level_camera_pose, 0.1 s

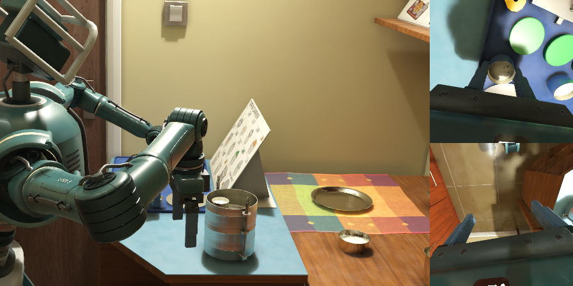R -36 522 1074, 0 100 1, -26 -1 97, 110. L -150 768 1768, 0 100 0, -18 0 98, 47. Base. Camera 797, 1 31 95, 100 -5 0
R491631519500600501474499597110 L463692692500600500482500598047 B500500500

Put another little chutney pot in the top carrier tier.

L463692692500600500482500598037
